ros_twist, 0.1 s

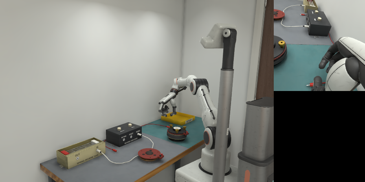R 603 -190 939, -30 10 -95, 34 94 -1, 12, tips 24 43 155, 25 90 156, 9 61 105, -14 57 94, -30 56 84. Camera -605 1065 1489, 77 -60 -20, -62 -79 1

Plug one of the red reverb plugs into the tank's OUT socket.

twist: {linear: {x: 0.014, y: -0.059, z: -0.133}, angular: {x: 0.08, y: 0.01, z: 0.54}}
gripper: {position: 0.012}
thumb: {thumb_x: 0.000, thumb_y: 0.000, thumb_z: 0.000}
index: {index_x: 0.000, index_y: 0.000, index_z: 0.000}
middle: {middle_x: 0.000, middle_y: 0.000, middle_z: 0.000}
ring: {ring_x: 0.000, ring_y: 0.000, ring_z: 0.000}
little: {little_x: 0.000, little_y: 0.000, little_z: 0.000}
